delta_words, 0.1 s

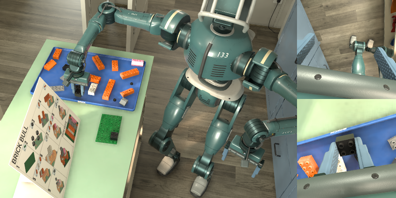R -236 1267 1188, -1 100 1, -98 -1 21, 30. L 416 1114 718, 0 100 0, -83 0 56, 110. Base. Camera 1335, 6 74 68, 100 -8 0

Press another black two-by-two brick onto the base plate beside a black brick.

R right 38 up 4 near 41 ccw 1 close 29 L right 0 B500500500
